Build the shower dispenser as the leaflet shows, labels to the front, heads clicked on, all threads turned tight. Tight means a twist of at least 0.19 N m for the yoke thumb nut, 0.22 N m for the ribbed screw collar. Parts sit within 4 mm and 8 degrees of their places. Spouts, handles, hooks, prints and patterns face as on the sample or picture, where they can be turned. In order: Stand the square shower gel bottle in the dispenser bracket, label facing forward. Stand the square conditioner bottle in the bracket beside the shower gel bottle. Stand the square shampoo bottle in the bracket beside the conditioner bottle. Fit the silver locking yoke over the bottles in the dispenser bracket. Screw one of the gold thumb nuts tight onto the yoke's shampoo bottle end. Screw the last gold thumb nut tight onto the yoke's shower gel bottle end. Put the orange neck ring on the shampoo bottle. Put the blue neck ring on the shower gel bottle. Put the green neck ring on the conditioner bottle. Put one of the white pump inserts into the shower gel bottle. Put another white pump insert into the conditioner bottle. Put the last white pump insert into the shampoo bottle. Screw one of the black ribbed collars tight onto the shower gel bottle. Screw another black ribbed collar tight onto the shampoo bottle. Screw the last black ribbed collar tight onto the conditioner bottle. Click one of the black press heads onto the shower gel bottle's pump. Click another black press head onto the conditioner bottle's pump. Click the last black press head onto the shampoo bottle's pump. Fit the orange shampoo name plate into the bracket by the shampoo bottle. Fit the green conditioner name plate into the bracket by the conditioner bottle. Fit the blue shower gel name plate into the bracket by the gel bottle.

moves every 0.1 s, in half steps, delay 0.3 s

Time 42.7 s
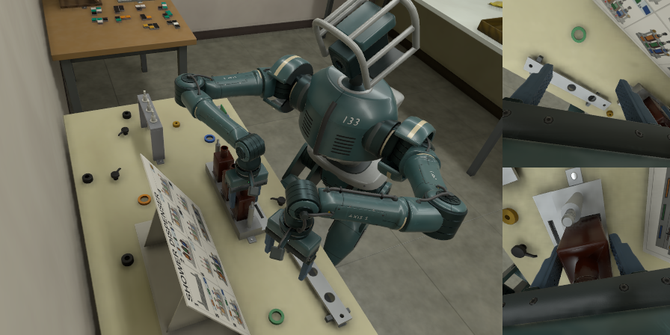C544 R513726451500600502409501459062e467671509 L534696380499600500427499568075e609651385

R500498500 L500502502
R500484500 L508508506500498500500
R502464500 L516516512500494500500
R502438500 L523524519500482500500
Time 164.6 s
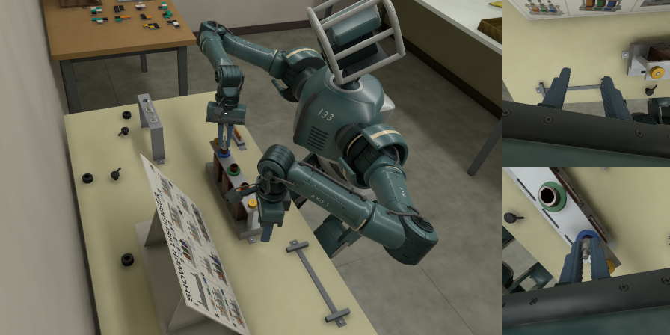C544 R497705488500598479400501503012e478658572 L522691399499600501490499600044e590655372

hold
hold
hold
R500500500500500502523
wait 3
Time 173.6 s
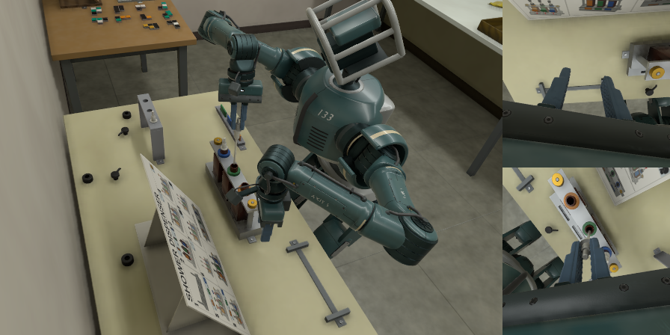C544 R505672468502598479400500495012e482639549 L522691399499600501490499600044e590655372

R498556500
R500562500e491520506
R500564500
R500562500
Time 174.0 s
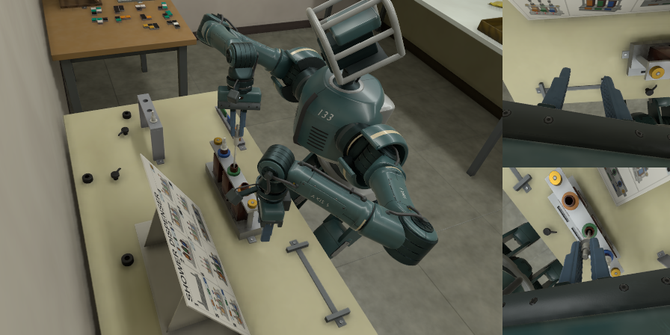C544 R505682469502598479400501495012e480643550 L522691399499600501490499600044e590655372

R500560500
R500550500
R500536500
R500530500
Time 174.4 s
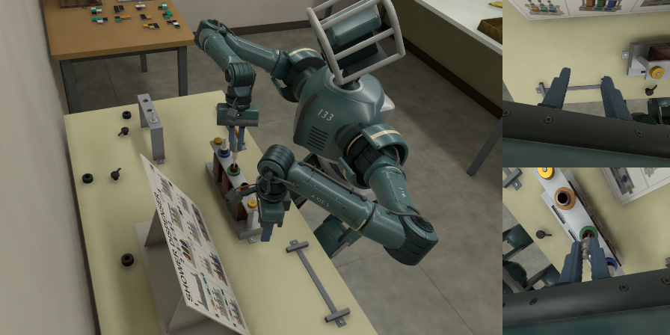C544 R505694469502598479400501495012e478649551 L522691399499600501490499600044e590655372

R500528500
R500524500
R500520500
R500516500
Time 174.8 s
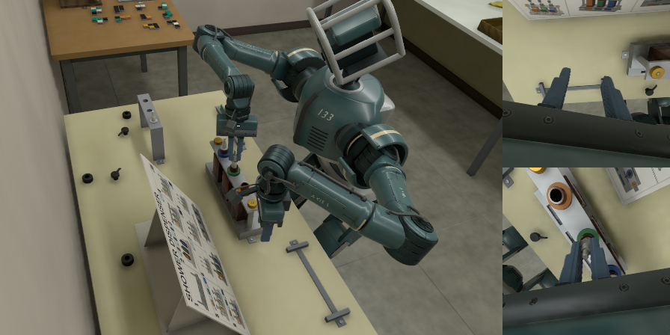C544 R505701469503598478400501494012e477652551 L522691399499600501490499600044e590655372

R500512500
R500508500
R500506500
hold
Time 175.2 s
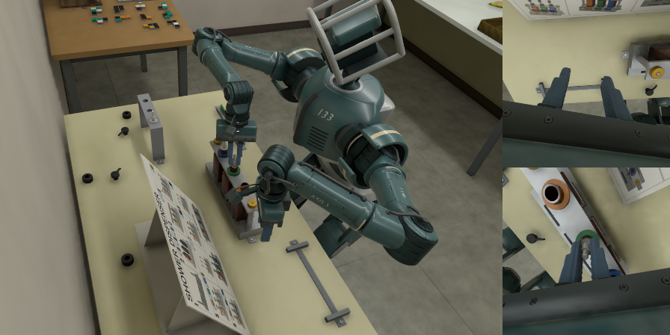C544 R505705469503598478400501494012e477654551 L522691399499600501490499600044e590655372

hold
hold
R500500500500500500523
hold
hold
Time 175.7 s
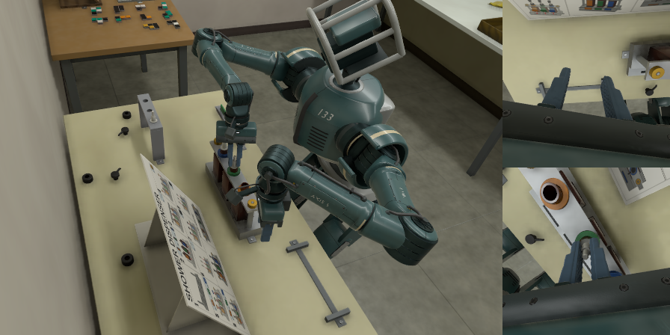C544 R505706469503598478400501494012e477654551 L522691399499600501490499600044e590655372

hold
hold
hold
R500490500
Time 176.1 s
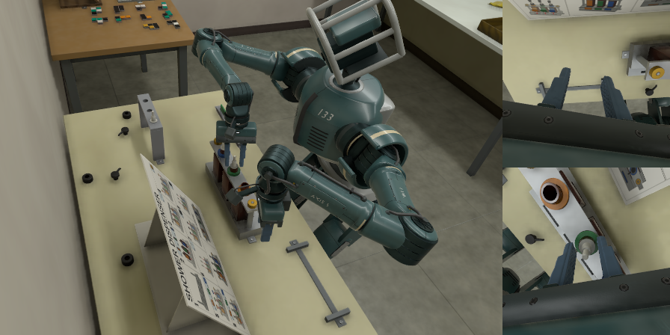C544 R505706469503598478400501494035e477654551 L522691399499600501490499600044e590655372

R500470500
R497444503
R488422509
R469426523500502500500
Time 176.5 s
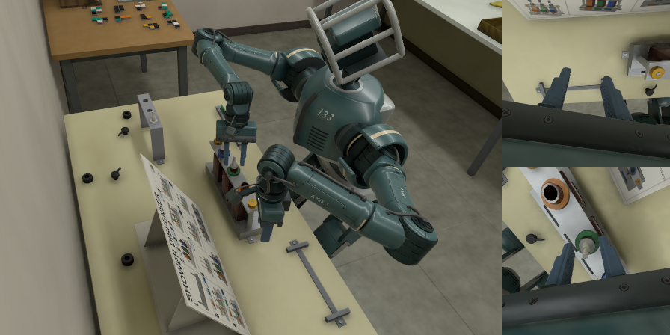C544 R505703469503598478400501494035e477653551 L521691399499600501490499600044e590655372

R443444544500504500500
R422468559500506500500
R415488563502506500500e505510569
R413502564502506500500
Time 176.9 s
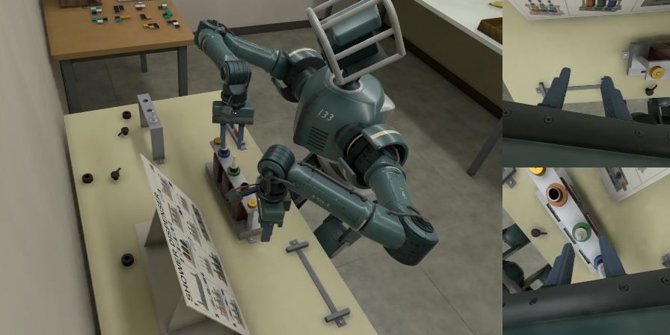C544 R498689474502598478400501496035e479649557 L522691399499600501490499600044e590655372

R413510564500508502500
R413514564500508502500
R413514564502508501500
R413516564502508500500
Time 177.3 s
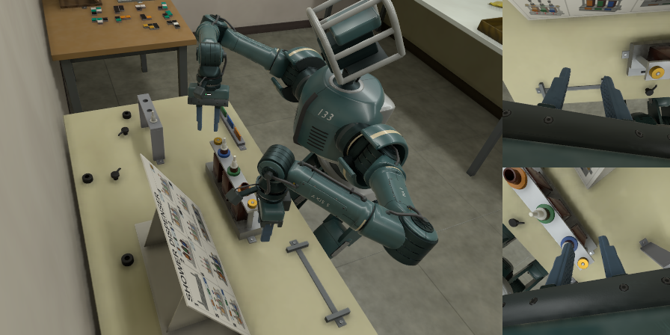C544 R479688487501598479400501501035e480653572 L522691399499600501490499600044e590655372

R413516564500508500500
R414516566500506502500
R415514563500506502500e511506528
R420512560500506502500e506504517
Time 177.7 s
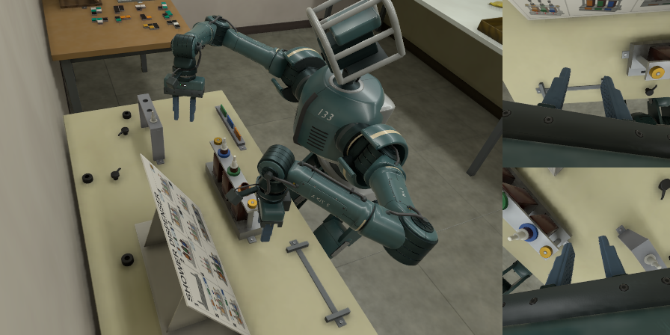C544 R460691501500598479400501507035e482658582 L522691399499600501490499600044e590655372

R429510551500506502500
R443510544
R459508531
R474504519
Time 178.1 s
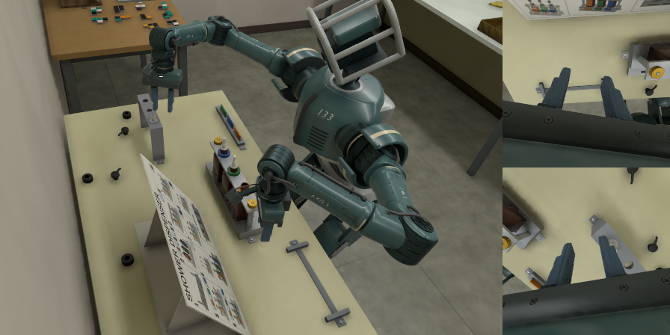C544 R443694514498598479401500511035e483660586 L522691399499600501490499600044e590655372

hold
hold
hold
hold
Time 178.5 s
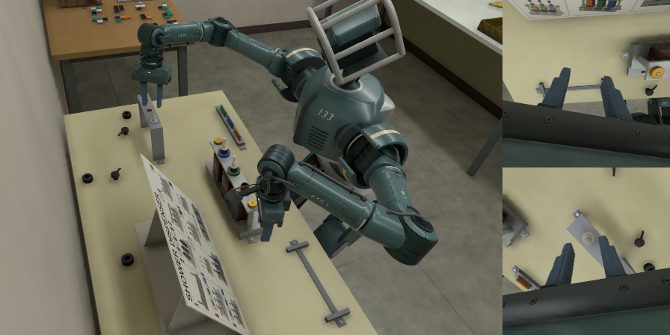C544 R437695518498598479401500511035e484661586 L522691399499600501490499600044e590655372

R500518498
R500536498
R500550500501500498500
R500554502
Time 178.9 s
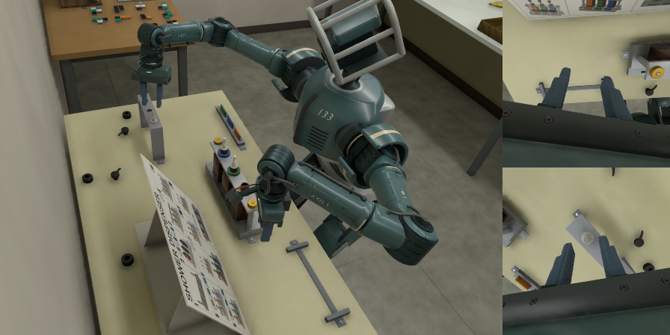C544 R437696518497598479401500511035e483661587 L522691399499600501490499600044e590655372

R502548500
R502532500
R500516500
hold
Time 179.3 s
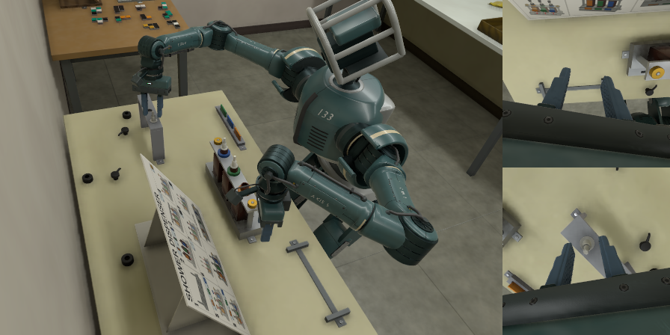C544 R437707518499598480401501511035e483665588 L522691399499600501490499600044e590655372

hold
hold
R500498500500500500465
hold
hold
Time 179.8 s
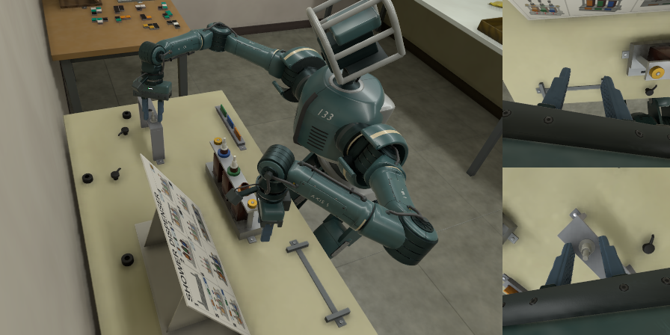C544 R437709518499598480401501511035e484666588 L522691399499600501490499600044e590655372

hold
hold
hold
hold
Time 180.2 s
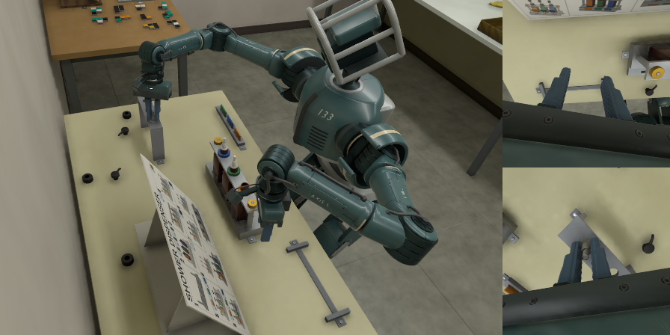C544 R437709518499598480401501511013e484666588 L522691399499600501490499600044e590655372

hold
R500480500
R500458500
R500432500
R500414500
R500400500e499452480
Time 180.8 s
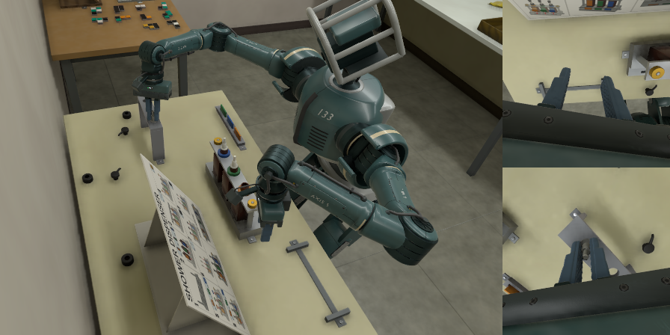C544 R437706518498598480401501511012e483665587 L521691399499600501490499600044e590655372

R502400500
R507400494
R517406485
R540430465500498500500
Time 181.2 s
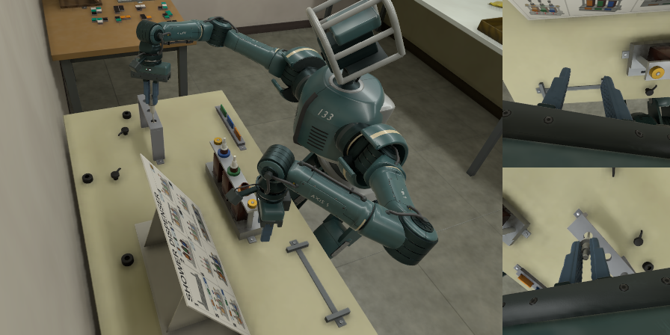C544 R437684518498598480401501511012e483656583 L522691399499600501490499600044e590655372

R562456445500496500500
R573476432500494500500
R575488429500492500500
R577494429500490500500
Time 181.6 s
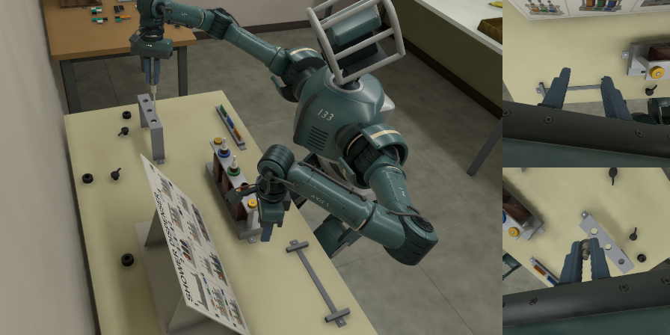C544 R443670513498598480401501511012e483649578 L522691399499600501490499600044e590655372

R577496431500490498500
R579498428500490498500e499480463
R577500431500492500500
R577500431500492500500
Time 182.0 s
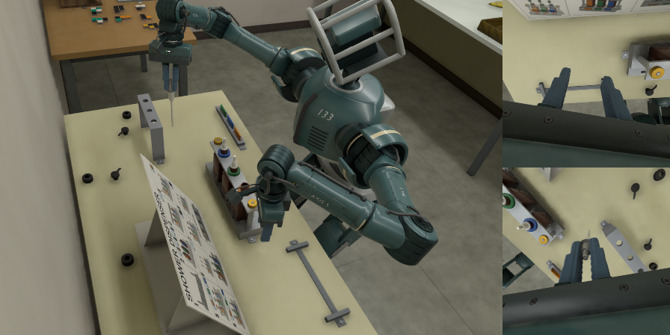C544 R460667498499598480400500504012e482646571 L522691399499600501490499600044e590655372

R577500431500492498500
R577500429500490498500
R577500429500490500500
R577500429500492500500
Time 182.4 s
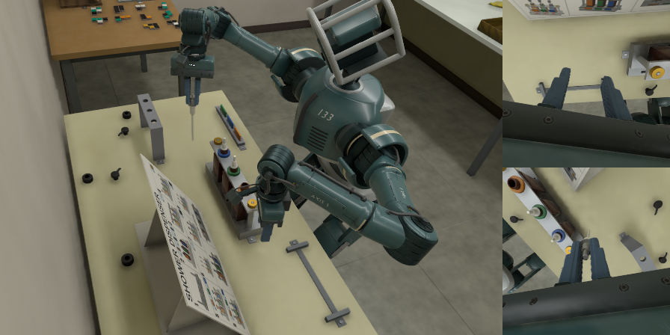C544 R476667483501598481400501498012e482641561 L522691399499600501490499600044e590655372

R577502431500492500500
R577504431498492500500
R575504431498492500500
R567506439500494498500e521484439
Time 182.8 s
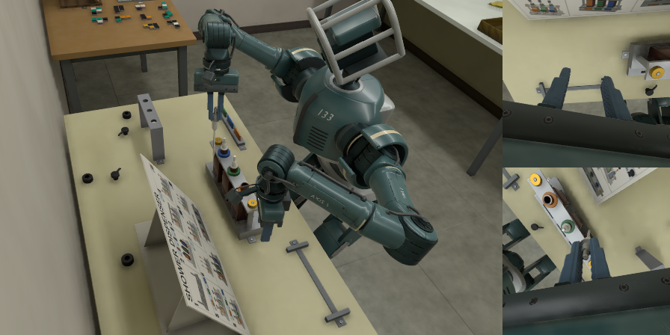C544 R495667465502598481400501491012e483638546 L522691399499600501490499600044e590655372

R557510448500496498500
R538516463
R522520480
R508516492
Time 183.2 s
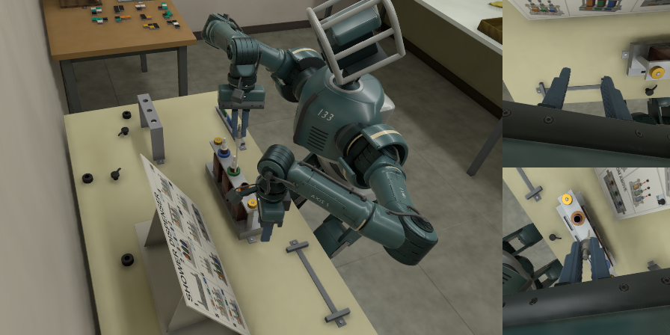C544 R509668454504598481401501486012e488634532 L522691399499600501490499600044e590655372

hold
R500500500
hold
hold
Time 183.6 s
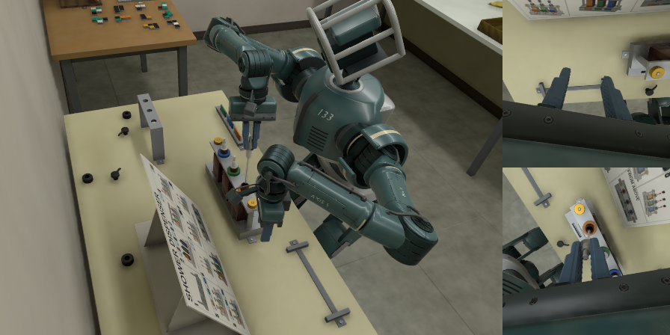C544 R513672449504598481401501486012e488635530 L522691399499600501490499600044e590655372

R500502500
R500506500
R500516500
R498526500
R498542500
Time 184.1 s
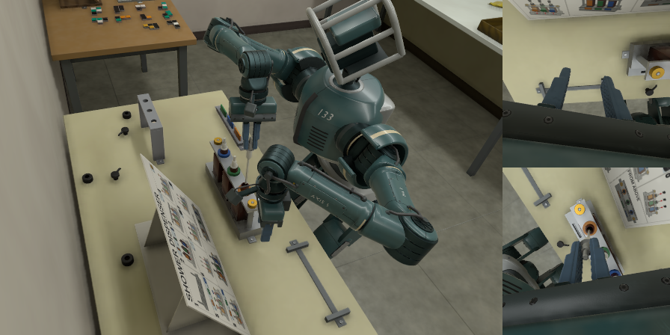C544 R513672449504598481401501486012e488635530 L522691399499600501490499600044e590655372

R500556500
R500562500
R500562500
R500562500
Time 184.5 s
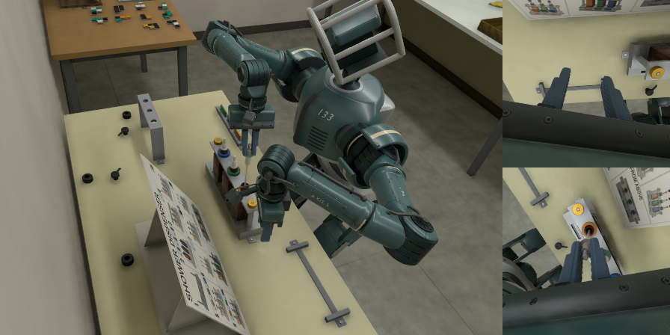C544 R513682450504598481401501486012e486639530 L522691399499600501490499600044e590655372

R500560500
R500550500
R500538500
R500530500
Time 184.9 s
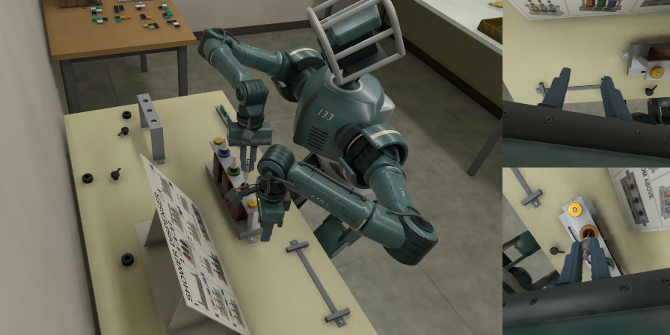C544 R513695450504598481401501486012e483645530 L522691399499600501490499600044e590655372

R500526500
R500524500
R500522500
R500516500
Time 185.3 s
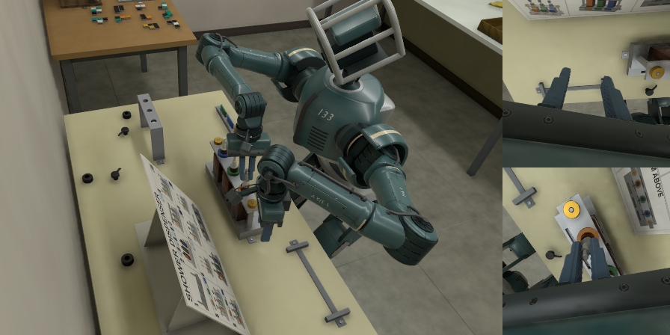C544 R513701450504598481401501486012e482648530 L522691399499600501490499600044e590655372

R500512500
R500508500
R500506500
hold
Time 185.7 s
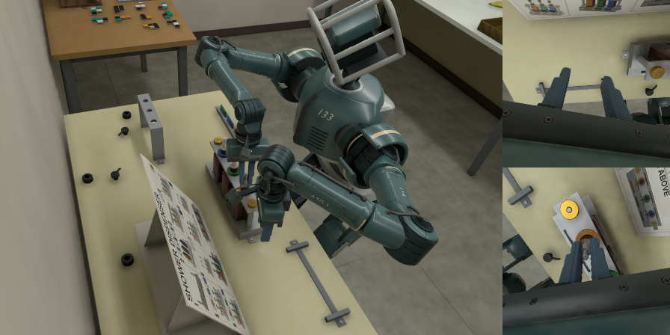C544 R513705450504598481401501486012e481650530 L522691399499600501490499600044e590655372

hold
hold
R500500500500500502537
hold
hold
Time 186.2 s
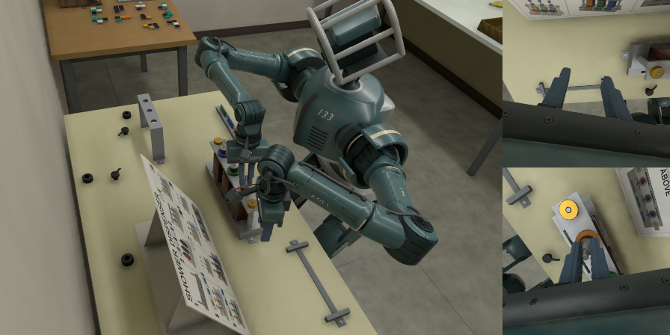C544 R513706450504598480401501486012e481651530 L522691399499600501490499600044e590655372

hold
hold
hold
hold
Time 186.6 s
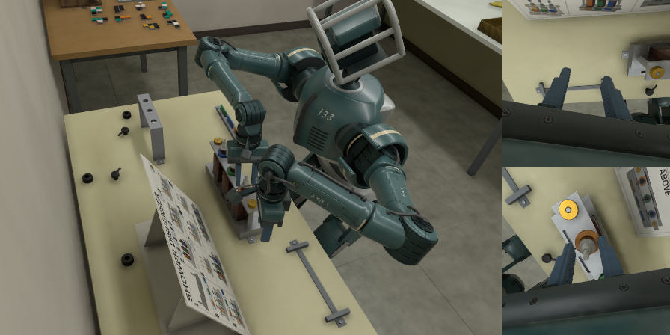C544 R513706450503598481401501486042e482650529 L522691399499600501490499600044e590655372

hold
R500488500
R500468500
R495452512
R486442535e500470539
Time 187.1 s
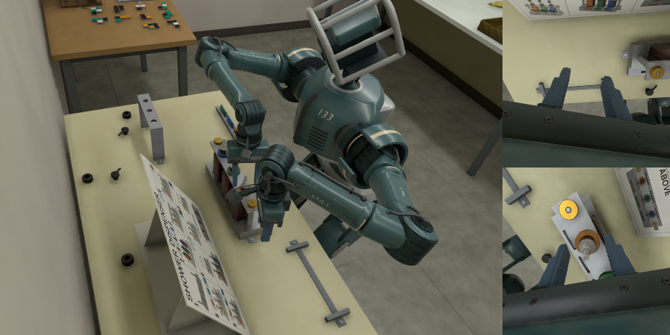C544 R513705450503598481401501486049e482650529 L522691399499600501490499600044e590655372

R476448560
R468464583502502500500
R461478599504502499500
R460486603504502499500
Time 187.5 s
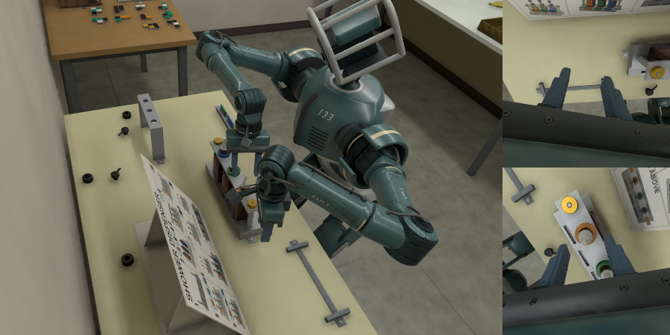C544 R511695454503598480401500486049e481645537 L522691399499600501490499600044e590655372

R462488603504504499500
R462488603504504501500
R460488603504502501500e516510601
R460488603506502499500
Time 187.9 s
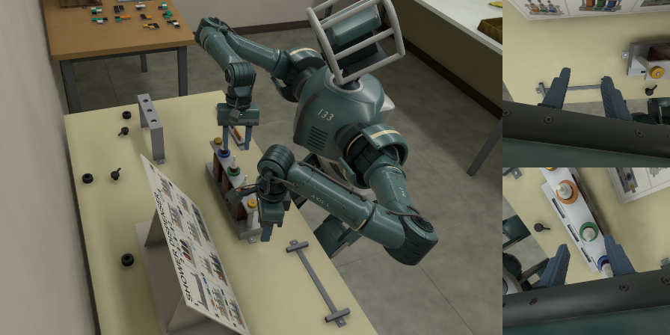C544 R503690475503598482401501488049e479647559 L522691399499600501490499600044e590655372

R461488599
R469490587504502501500
R474494569
R479494549
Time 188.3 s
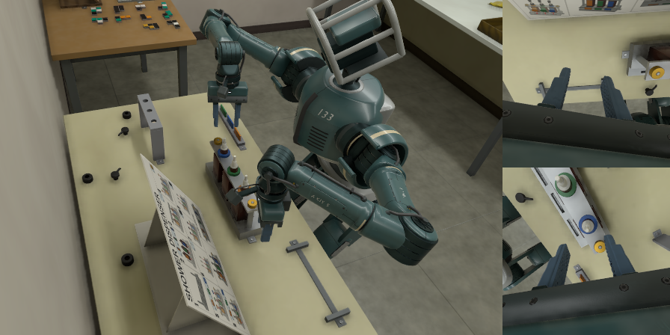C544 R494687500503599485401502490049e484650581 L522691399499600501490499600044e590655372

R487498530
R495500514
hold
hold
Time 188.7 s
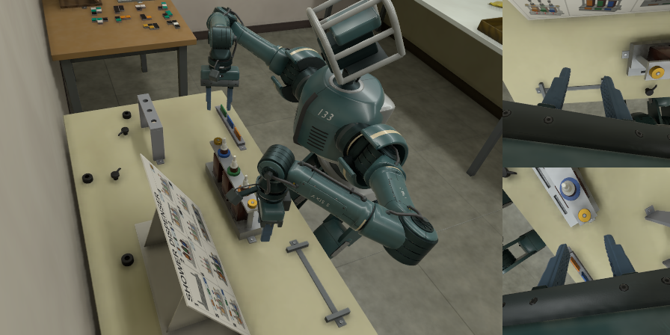C544 R489686511502599486400501491049e488653591 L522691399499600501490499600044e590655372

B500500501
B499500508
B498500522
B497501539
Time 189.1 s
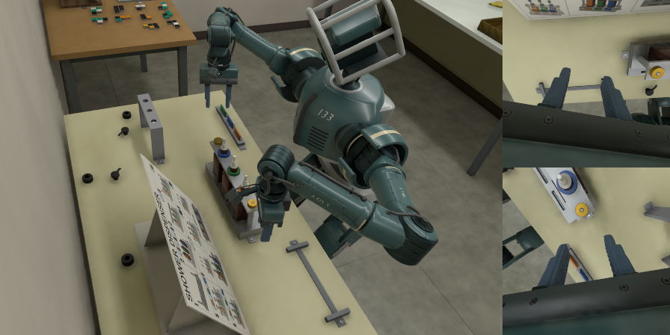C544 R489686511502599486400501491049e488654591 L522691399499600501490499600044e590655372

B497501552
B496501562
B495501568
B495502571
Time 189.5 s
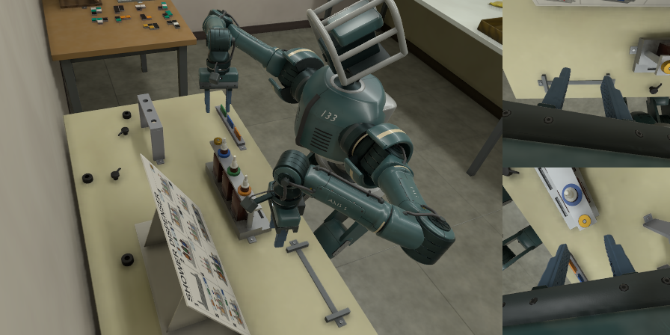C544 R490686499504599487402501478049e480653580 L537691392499600501478499597044e605655373

B495502569
B496501563
B496500552
B497500538
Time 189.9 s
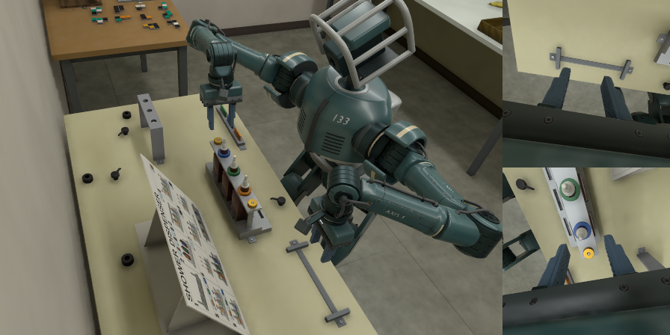C544 R495686482506599488408501461049e469653557 L560691385499600500460499592044e634655380

B499501524
hold
hold
hold
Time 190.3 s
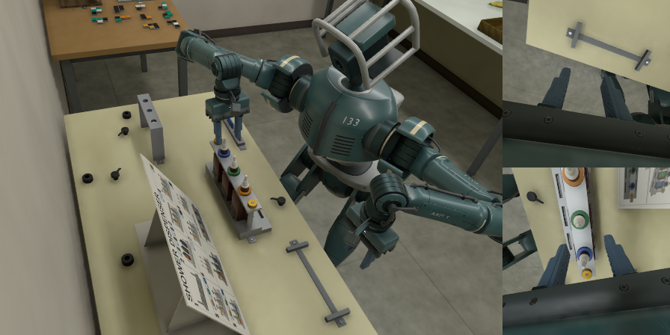C544 R500686471508599489414501449049e465653543 L577691383498600500449499586044e650655387

hold
hold
hold
hold
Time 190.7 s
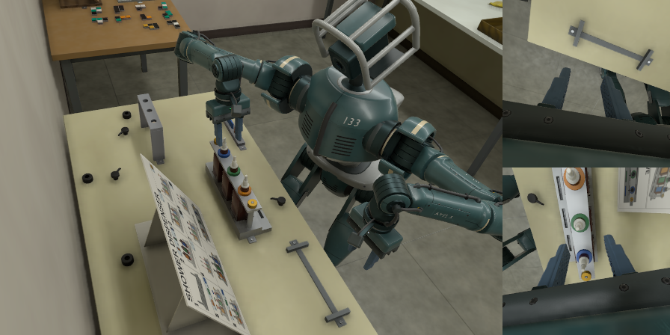C544 R500686471508599488414501449049e465653543 L576691383499600500449499586044e650655387

R482506509
R457512517
R433520528502502500500
R416526536502502501500
R407528540503504503500
